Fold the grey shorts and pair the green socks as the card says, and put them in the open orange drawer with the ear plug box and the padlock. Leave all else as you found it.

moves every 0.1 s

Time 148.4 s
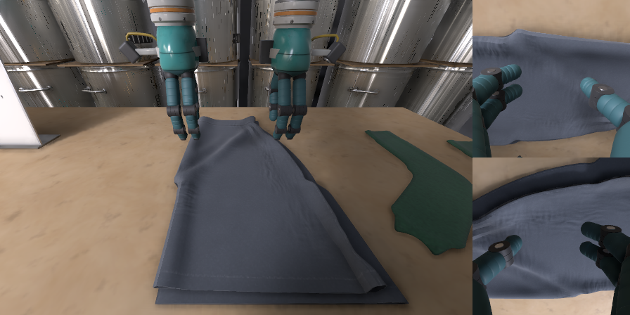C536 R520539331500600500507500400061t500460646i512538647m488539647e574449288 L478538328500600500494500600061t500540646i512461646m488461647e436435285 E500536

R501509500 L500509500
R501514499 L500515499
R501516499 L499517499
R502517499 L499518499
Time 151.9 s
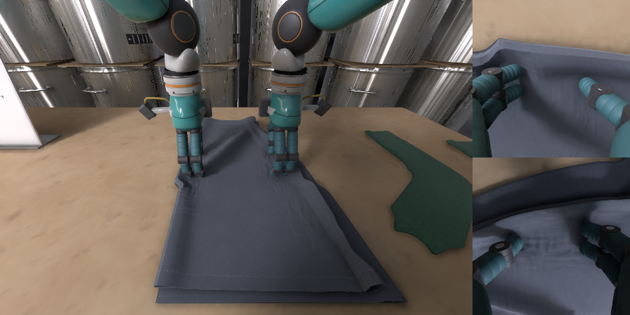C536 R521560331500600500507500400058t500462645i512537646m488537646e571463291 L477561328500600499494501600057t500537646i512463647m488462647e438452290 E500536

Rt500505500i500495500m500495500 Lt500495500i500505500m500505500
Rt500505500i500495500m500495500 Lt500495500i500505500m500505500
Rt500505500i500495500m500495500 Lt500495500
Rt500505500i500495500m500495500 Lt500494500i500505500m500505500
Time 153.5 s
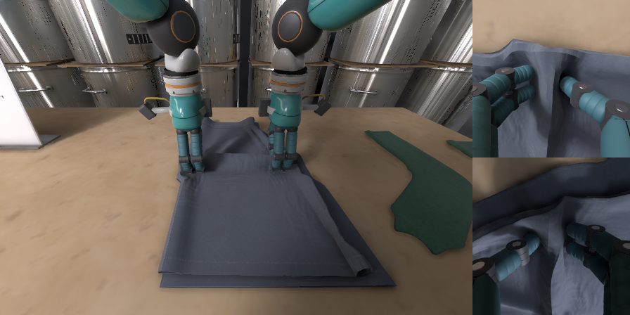C536 R521560331500600500507500400027t500479646i512523647m488523647e572463291 L478561328500600500494500600024t500518646i512475646m488476647e438452290 E500536

Rt500507499i500495500m500494500 Lt500495500i500504500m500505500
Rt500506500i500495500m500494500 Lt500495500i500504500m500505500
Rt500506500i500495500m500494500 L500504500t500495500i500504501m500505500
Rt500506500i500495500m500494500 Lt500494500i500504501m500505500
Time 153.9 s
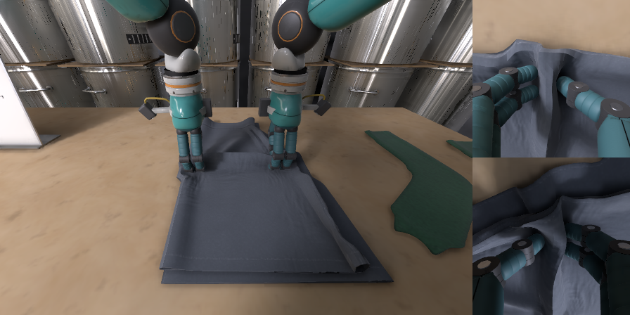C536 R521560331500600500507500400017t500485646i512519647m488519647e572463291 L478561328500600500494500600017t500514646i512479646m488480647e438452290 E500536

R501505500t500507500i500494500m500494500 Lt500494499i500504500m500505500
Rt500507499m500493499 Lt500493499i500505500m500505500
Rt500501499i500494500m500493499 Lt500498499i500505500m500506500
R501505499i500493499m500497499 L499504501i500505500m500502500
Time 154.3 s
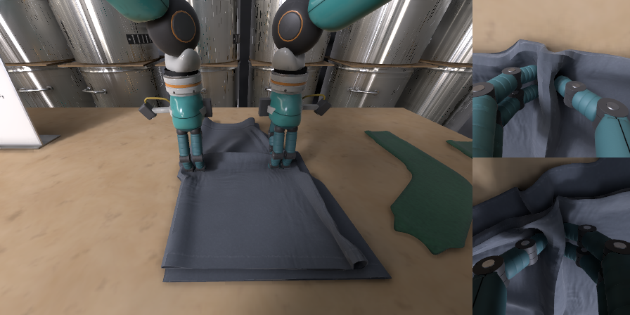C536 R521560331500600500507500400012t500486646i512516647m488516647e572463291 L478561328500600500494500600014t500512647i512481647m488482647e438451290 E500536

Ri500493499 Li500506500
R501504501t500508497i500495498m500495498 L499504501m500501499
Rt500519492i500487495m500486495 Lt500488495i500509497m500510497
Rt500528485i500480491m500479491 Lt500477488i500517493m500518493
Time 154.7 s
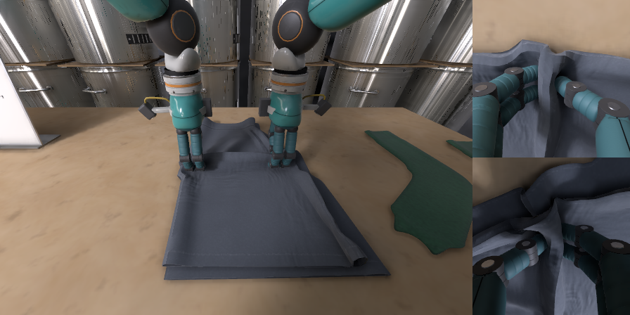C536 R521560331500600500507500400006t500490645i512513646m488513646e572463291 L478561328500600500494500600010t500511646i512484646m488483647e438451290 E500536

Rt500528483i500478489m500478489 L499503501t500470482i500523490m500524490
hold
R500504500i500479490m500479490 Lt500474484i500520491
L499503500
L499504500
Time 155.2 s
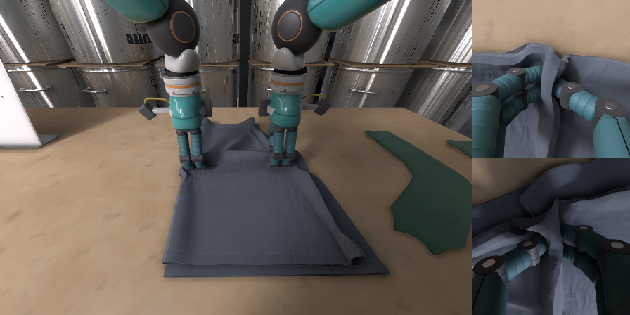C536 R521560331500600500507500400004t500491644i512512646m488512646e571463291 L478561328500600500494500600002t500506643i512486645m488486646e438451290 E500536

hold
L499504500
R501505500 L499505500
hold
hold
hold
hold
hold
L499504500
hold
hold
R501504500
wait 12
R500501500 L499501501
R500497500 L499497501
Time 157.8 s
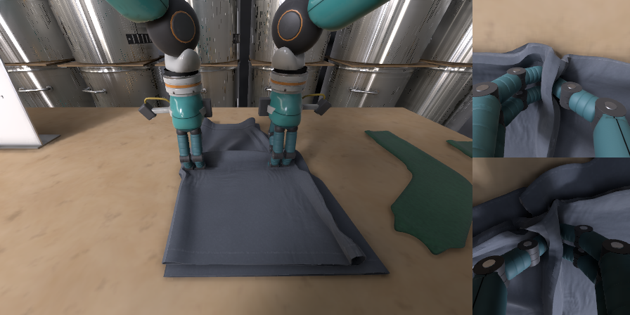C536 R521560331500600500507500400004t500491644i512512646m488512646e572463291 L478560328500600500494500600002t500506643i512486645m488486646e438451290 E500536

R501493500 L499492500
R501488500 L500487500
R501486499 L500486500
R500487499 L499487500
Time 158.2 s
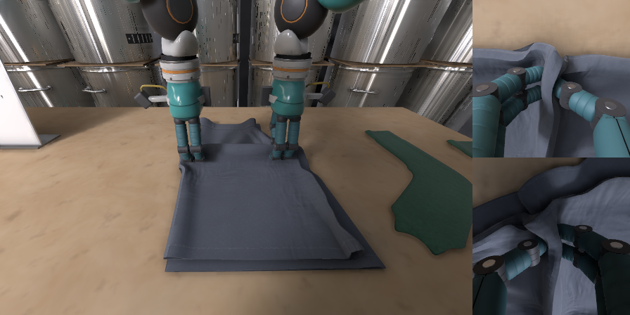C536 R521554330500600500507500400003t500491644i512511645m488512646e573459290 L478555328500600501494499600002t500506643i512486645m488487646e437448289 E500536

R500487500 L499487500
R501487500 L500487500
R501487500 L500487500
R500487500 L500486500
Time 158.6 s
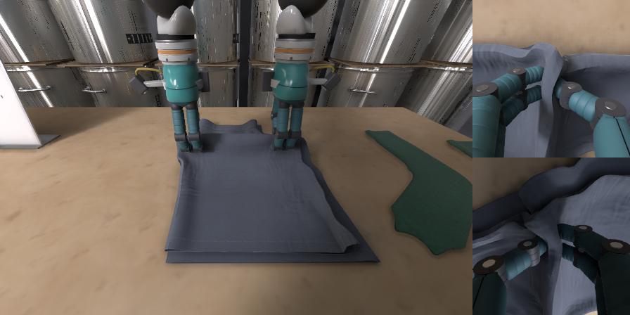C536 R521548331500600500507500400003t500491644i512511645m488512646e574456290 L477549328500600501494499600002t500506643i512486645m488487646e435443288 E500536

R500487500 L500486499
R500488499 L500488499499500500500
R500490500 L499490500
R501493500 L499494500
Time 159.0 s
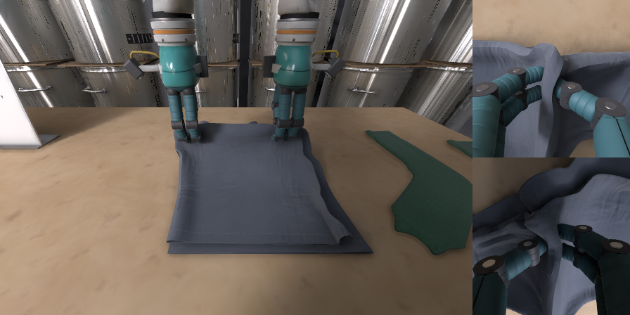C536 R521543330500600500507500400003t500491644i512511645m488512646e575452289 L477543328500600500494500600002t500506643i512486645m488487646e434440287 E500536

R501497500 L500497500
hold
hold
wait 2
R500496500 L500495500
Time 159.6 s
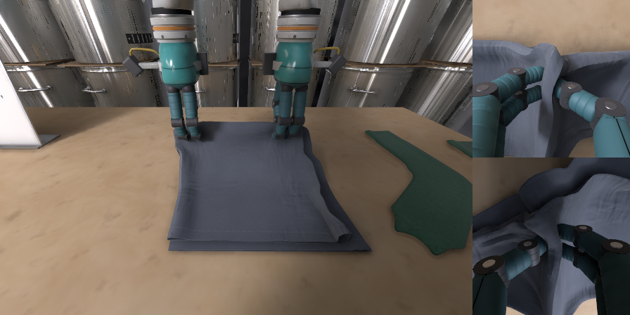C536 R521543330500600500507500400003t500491644i512511645m488512646e575452289 L478543328500600500494500600002t500506643i512486645m488487646e434440287 E500536

R500489499 L500489499
R500483499 L500483499
R500480499 L500480498
R500478500499501499500 L499478499
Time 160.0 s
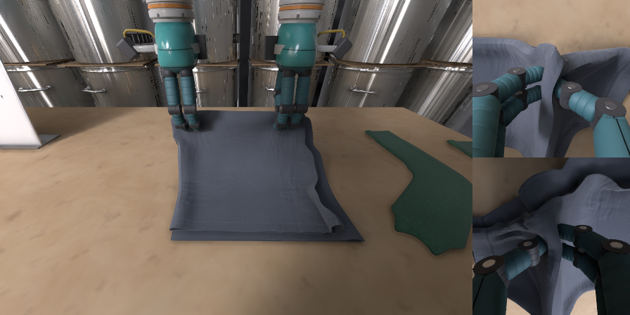C536 R521536330500600500507500400003t500491644i512511645m488512646e576448288 L478536327500600500494500600002t500506643i512486645m488487646e433436285 E500536

R500477500 L499477499
R500478499500500500500 L500478499
R500478499 L500478499
R500477499 L500478499
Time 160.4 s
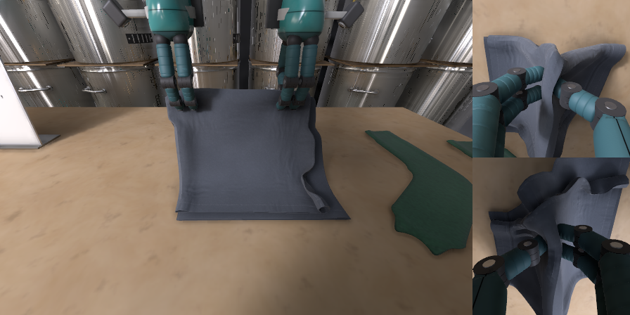C536 R521526330500600500506500400003t500491644i512511645m488512646e577443286 L478526327500600500494500600002t500506643i512486645m488487646e431430283 E500536

R500478499 L500477499
R500478499 L500478499
R500478499 L500478499
R500478500 L500478499
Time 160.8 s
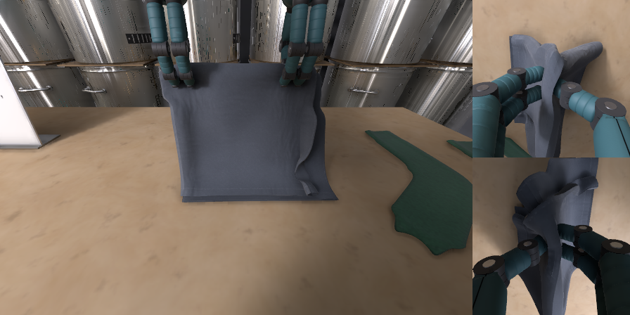C536 R521516329500600500506500400003t500491644i512511645m488512646e578438284 L478516327500600500494500600002t500506643i512486645m488487646e429425280 E500536

R500478500e498487495 L500477499e501487493
R500478499 L499477499
R500476499 L500477499
R500478499 L500478499
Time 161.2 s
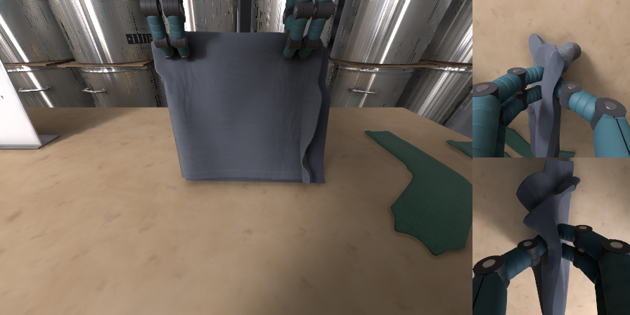C536 R521506329500600500506500400003t500491644i512511645m488512646e578433282 L478507326500600500494500600002t500506643i512486645m488487646e429421277 E500536

R500478500 L500477499
R500478500 L500477499
R500478499 L500478499
R500482499 L500482499
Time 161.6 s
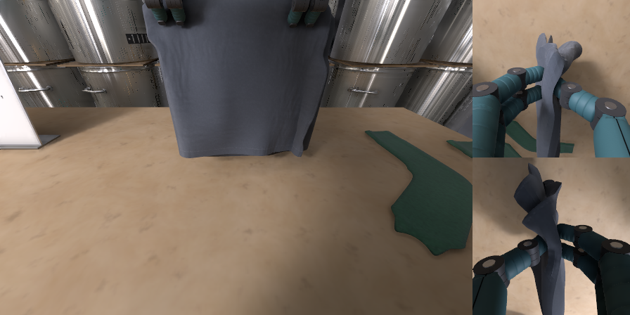C536 R521497329500600500506500400003t500491644i512511645m488512646e577430281 L478497326500600500494500600002t500506643i512486645m488487646e428417274 E500536

R500488500 L500488499
R500494500 L500494500
hold
hold
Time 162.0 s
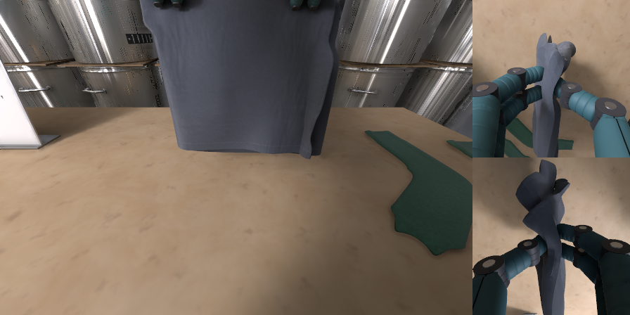C536 R521493329500600500506500400003t500491644i512511645m488512646e577428280 L478493326500600500494500600002t500506643i512486645m488487646e428416273 E500536

hold
hold
hold
hold
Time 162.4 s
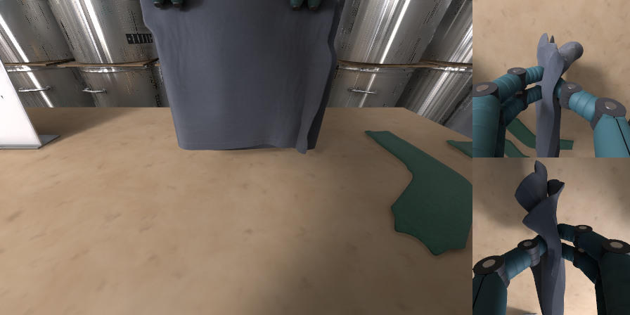C536 R521493329500600500506500400003t500491644i512511645m488512646e577428280 L478494326500600500494500600002t500506643i512486645m488487646e428416273 E500536

hold
hold
hold
hold
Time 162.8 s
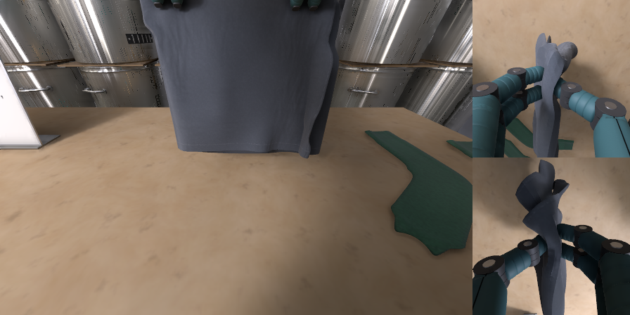C536 R521493329500600500506500400003t500491644i512511645m488512646e577428280 L478494326500600500494500600002t500506643i512486645m488487646e428416273 E500536

hold
hold
hold
hold
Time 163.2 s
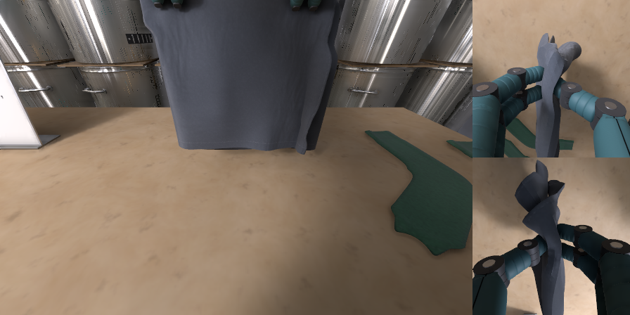C536 R521494329500600500506500400003t500491644i512511645m488512646e577428280 L478494326500600500494500600002t500506643i512486645m488487646e428416273 E500536

hold
hold
hold
hold
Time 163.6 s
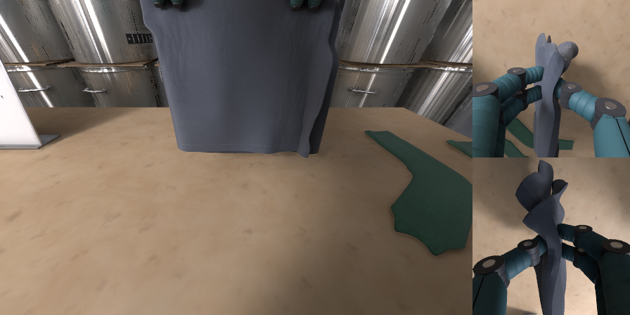C536 R521494329500600500506500400003t500491644i512511645m488512646e577428280 L478494326500600500494500600002t500506643i512486645m488487646e428416273 E500536

hold
hold
hold
hold
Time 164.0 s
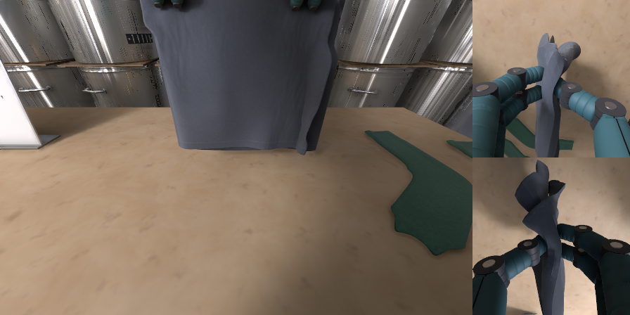C536 R521494329500600500506500400003t500491644i512511645m488512646e577428280 L478494326500600500494500600002t500506643i512486645m488487646e428416273 E500536

hold
hold
hold
hold
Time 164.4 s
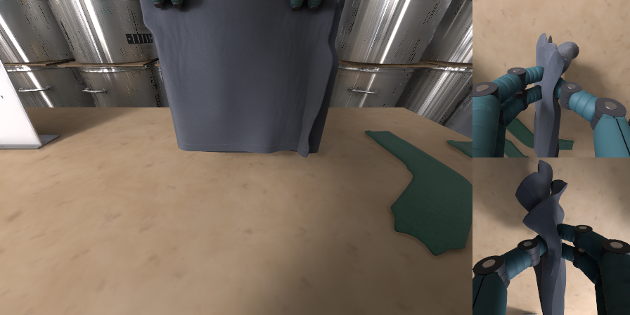C536 R521494329500600500506500400003t500491644i512511645m488512646e577428280 L478494326500600500494500600002t500506643i512486645m488487646e428416273 E500536

hold
B500500502
B500501507
B501502514
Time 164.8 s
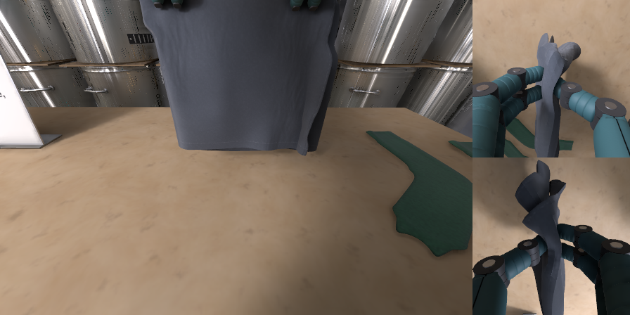C536 R521494329500600500506500400003t500491644i512511645m488512646e577428280 L478494326500600500494500600002t500506643i512486645m488487646e428416273 E500536

B501503520
B502504527
B502505534
B502506540
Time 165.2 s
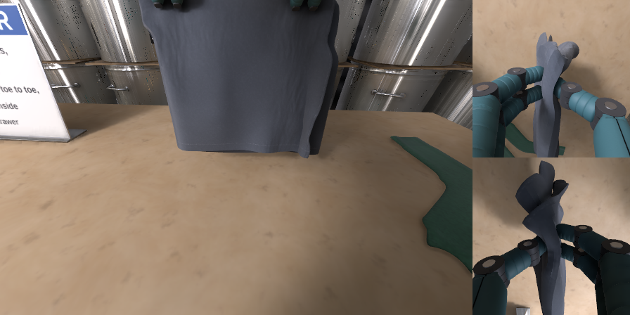C536 R521494329500600500506500400003t500491644i512511645m488512646e577428280 L478494326500600500494500600002t500506643i512486645m488487646e428416273 E500536

B502507546
B503508552
B503509557
Li500519492 B503509562
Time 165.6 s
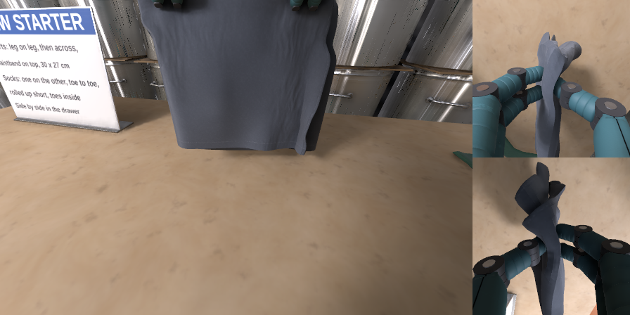C536 R521494329500600500506499400003t500491644i512511645m488512646e577428280 L478494326500600500494500600002t500506643i512487645m488487646e428416273 E500536

B503510565
B503511570
B503511574
B504511577
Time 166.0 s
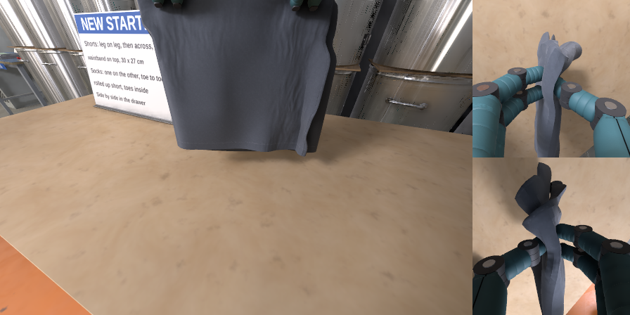C536 R521494329500600499506499400003t500491644i512511645m488511646e577428280 L478494326500600500494500600002t500506643i512487645m488487646e428416273 E500536

L500500499500499501500 B504512580
Rt500525485 B504513582
Lm500520491 B504513583
B504513583
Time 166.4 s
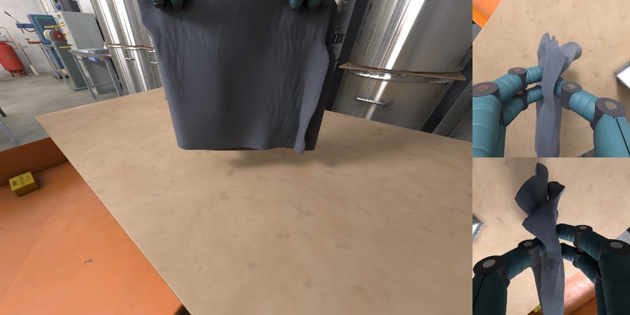C536 R521494329500600499506499400003t500491644i512511645m488511646e577428280 L478494326499600500493500600001t500506643i512487645m488487646e429416273 E500536

B504513584
L500499500 B504513584
Lm500520491 B504512583
B504512581
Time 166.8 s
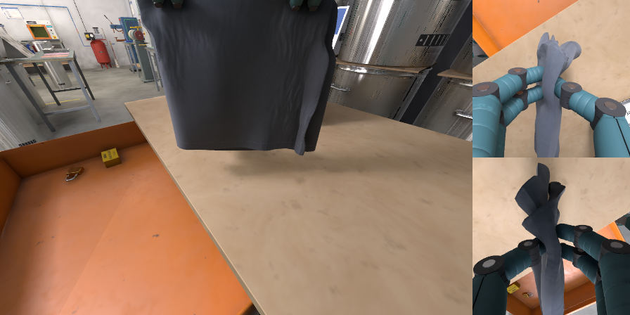C536 R521494329500600499506499400003t500492644i512511646m488511646e577428280 L478494326499600500493500600001t500506643i512487645m488487646e429416273 E500536

B504512579
B503512576
B503512574
B503511570
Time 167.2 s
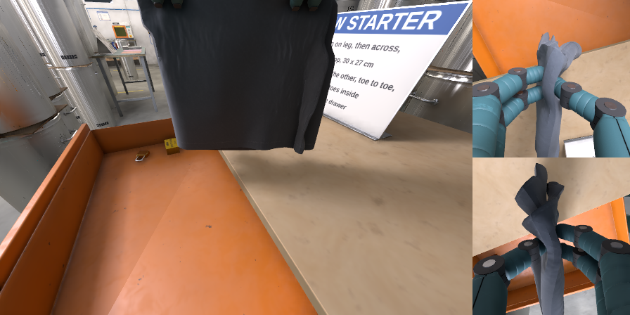C536 R521494329500600499506499400003t500492644i512512646m488511646e577428280 L478494326499600500493500600001t500506643i512487645m488487646e429416273 E500536

B504510567
B503509562
B503509558
B503508551
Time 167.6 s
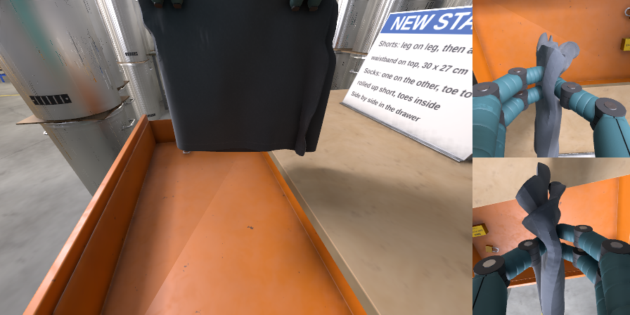C536 R521494329500600499506499400002t500492644i512512646m488511646e577428280 L478494326499600500493500600001t500506643i512487645m488487645e429416273 E500536

B503507546
B502506540
B501505534
B501504528
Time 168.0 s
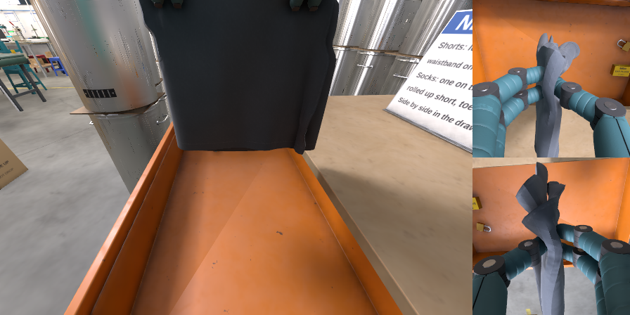C536 R521494329500600499506499400002t500492644i512512646m488511646e577428280 L478494326499600500493500600001t500505643i512487645m488487645e429416273 E500536

B501503521
B501502514
B501501507
hold
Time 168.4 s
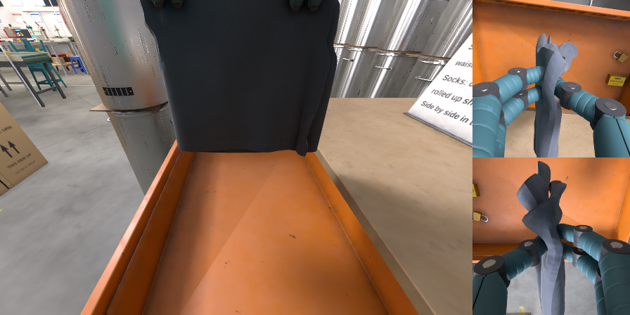C536 R521494329500600500506500400002t500492644i512512646m488511646e577428280 L478494326499600500493500600001t500505643i512487645m488487645e429416273 E500536

hold
hold
hold
hold
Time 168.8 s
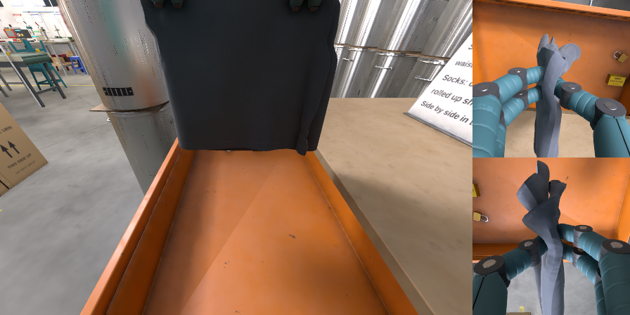C536 R521494329500600500506500400002t500492644i512512646m488511646e577428280 L478494326499600500493500600001t500505643i512487645m488487645e429416273 E500536

hold
hold
hold
E501507
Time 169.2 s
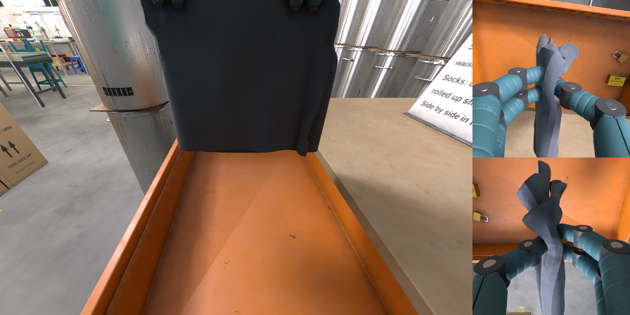C536 R521494329500600500506500400002t500492644i512512646m488511646e577428280 L478494326499600500493500600001t500505643i512487645m488487645e429416273 E500536

E501526
E500545
E500549
E500535
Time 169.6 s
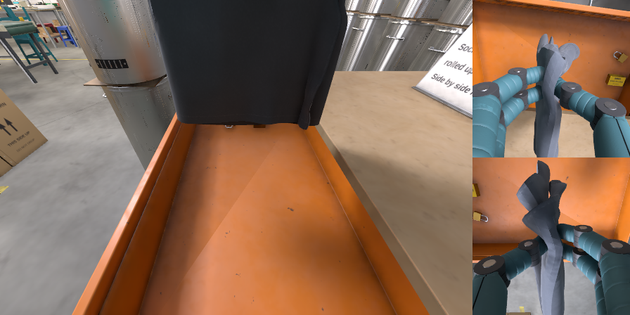C545 R521491330500600500506500400002t500492644i512512646m488511645e577426281 L478491327499600500493500600001t500505643i512487645m488487645e429413274 E500544

hold
hold
hold
hold
